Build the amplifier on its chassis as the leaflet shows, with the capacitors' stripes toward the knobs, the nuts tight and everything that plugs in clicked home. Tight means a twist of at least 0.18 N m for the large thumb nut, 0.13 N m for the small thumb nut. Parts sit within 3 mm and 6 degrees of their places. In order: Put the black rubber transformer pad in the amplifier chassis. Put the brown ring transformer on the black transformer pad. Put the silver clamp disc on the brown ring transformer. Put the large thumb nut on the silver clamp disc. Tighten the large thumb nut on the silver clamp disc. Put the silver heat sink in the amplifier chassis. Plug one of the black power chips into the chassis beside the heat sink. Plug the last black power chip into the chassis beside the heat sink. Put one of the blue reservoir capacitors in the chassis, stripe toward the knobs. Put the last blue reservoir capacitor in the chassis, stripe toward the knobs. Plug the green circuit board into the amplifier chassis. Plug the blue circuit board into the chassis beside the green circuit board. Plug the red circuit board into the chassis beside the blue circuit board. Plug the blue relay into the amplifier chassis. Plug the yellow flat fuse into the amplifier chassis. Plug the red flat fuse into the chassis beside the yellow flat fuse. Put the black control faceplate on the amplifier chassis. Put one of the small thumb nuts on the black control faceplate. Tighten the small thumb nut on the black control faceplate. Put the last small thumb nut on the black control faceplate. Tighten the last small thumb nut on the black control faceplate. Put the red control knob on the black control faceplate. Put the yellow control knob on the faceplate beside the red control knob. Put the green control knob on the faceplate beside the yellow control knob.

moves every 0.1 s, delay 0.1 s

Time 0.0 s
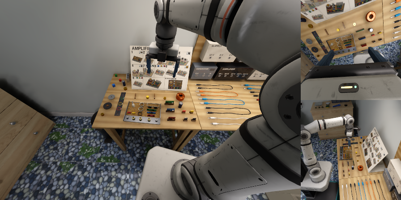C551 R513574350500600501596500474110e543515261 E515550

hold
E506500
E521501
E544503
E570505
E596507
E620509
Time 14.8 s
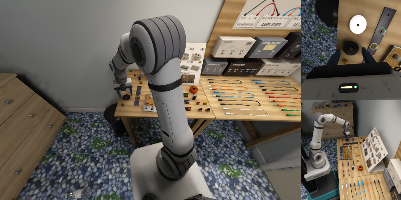C550 R457635369500600500597500524068e503524307 E486550

R500508500
hold
R500501500
hold
R500500500500500500485
hold
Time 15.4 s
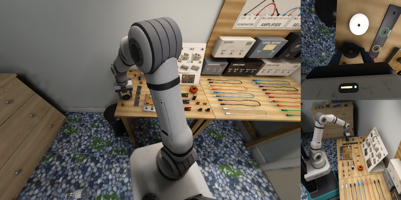C550 R457637369499600500597501524060e502525307 E486550

hold
hold
hold
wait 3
R500493500
R501484500500499500500
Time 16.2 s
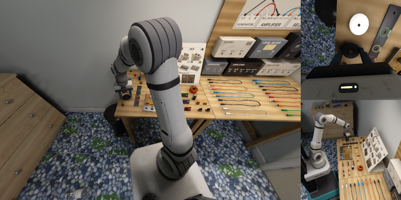C550 R457638369499600500597501524054e502525307 E486550

R506474500500493500500
R514468500500486500500
R529469499500479500500
R542475498500475500500
R550483497500474500500
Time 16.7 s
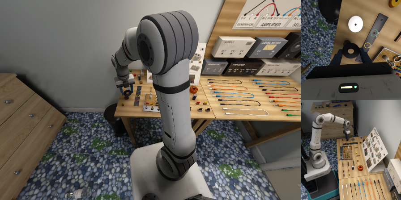C550 R463625369499600500591501542054e509521301 E486550

R552490497500473499500
R553495498500473499500
R552498498500474499500
R545501498500478500500
R536504499500483500500
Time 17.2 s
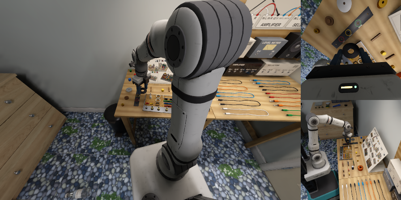C550 R492619368499600500558501582054e522517290 E486550

R521508500500489499500
R509509500500494499500
R502506500
R501502500
hold
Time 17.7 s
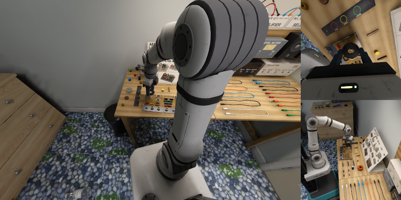C550 R500623368500600499545501589054e523517291 E486550

R500500500
hold
R500503501501499500500
R501506501501499499500
R501512500
R500518500
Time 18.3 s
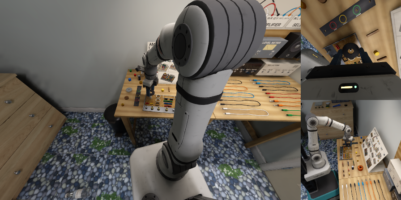C550 R501624368500600500544500590054e523517291 E486550

R500522500
R500521500
R500518499
R500514500
R500510500
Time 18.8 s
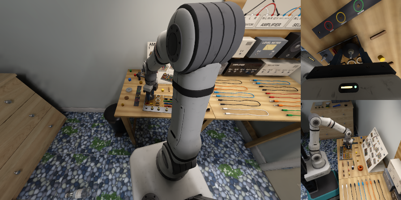C550 R501635368500600500545500590054e521518297 E486550

R500506500
R500503500
hold
hold
R500500500500500500514
R500500500500500500511
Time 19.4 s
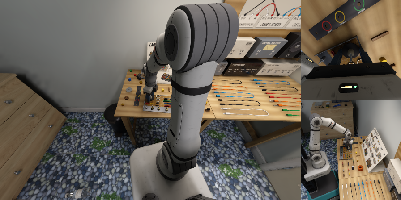C550 R500637368500600500545499590054e520519299 E486550

hold
hold
hold
hold
R500492500
R502484500
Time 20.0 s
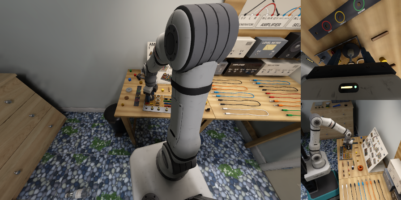C550 R500637368500600500545499590065e520519299 E486550

R509477501
R518476504500500500505
R533480508
R546487511
R553493513
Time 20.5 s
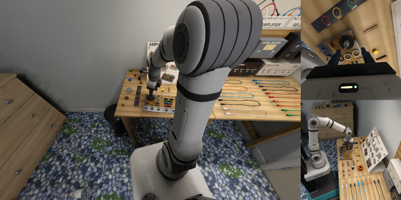C550 R508627370500600500544499590065e524517293 E486550

R554497512
R555499512
R555500513500500500500
R555500513
R556501513
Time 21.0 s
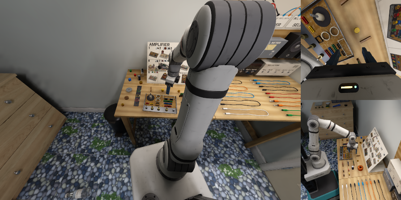C550 R537625376500600500545500590070e530518296 E486550

R556500513
R556500513
R555501513
R553501512
R546503511
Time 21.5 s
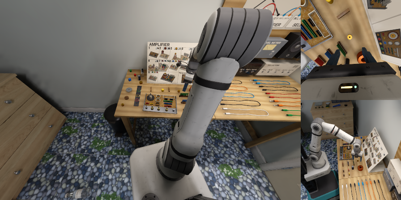C550 R566625383499600500545500589070e540521305 E486550

R537505509
R522507506
R510508503
R503506500
hold
